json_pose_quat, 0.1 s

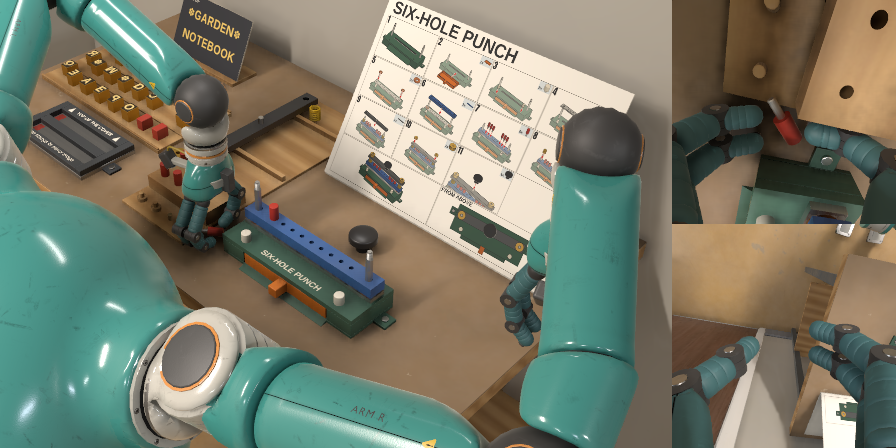R 381 -413 213, 0 0 -100, -25 97 0, 40, tips 0 -29 146, 12 28 146, -12 28 146. L 382 162 3, 0 0 -100, 98 21 0, 30, tips 0 24 130, 12 -23 131, -12 -23 130. Base. Camera -252 -721 909, 55 54 -64, 71 -71 1
{"right": {"position": [0.381, -0.413, 0.213], "rotation": [0.001, -0.127, 0.992, 0.000], "gripper": 0.040, "thumb": [0.000, -0.029, 0.146], "index": [0.012, 0.028, 0.146], "middle": [-0.012, 0.028, 0.146]}, "left": {"position": [0.382, 0.162, 0.003], "rotation": [0.001, -0.628, -0.778, 0.002], "gripper": 0.030, "thumb": [0.000, 0.024, 0.130], "index": [0.012, -0.023, 0.131], "middle": [-0.012, -0.023, 0.130]}, "base": [0.000, 0.000, 0.000]}

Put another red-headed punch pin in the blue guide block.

{"right": {"index": [0.012, 0.028, 0.147], "middle": [-0.012, 0.028, 0.147]}, "left": {"position": [0.382, 0.162, 0.001], "gripper": 0.029, "index": [0.012, -0.022, 0.131]}}
